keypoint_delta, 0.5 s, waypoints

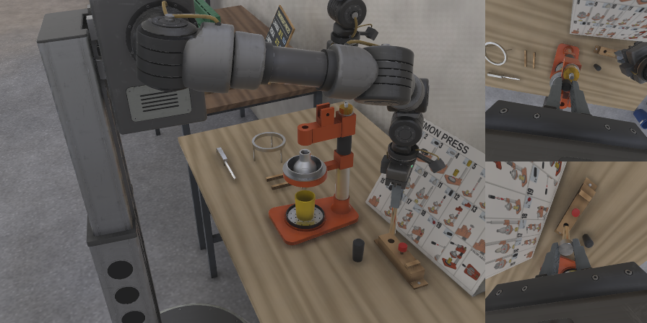R 333 797 1017, 0 100 1, -45 0 -89, 25. L 219 579 1197, 0 100 0, 30 0 -96, 17. Base. Camera 973, -4 54 84, 100 6 0

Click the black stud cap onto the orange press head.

R500499501489501478511500522 L508507493496500516505500484 B500500500
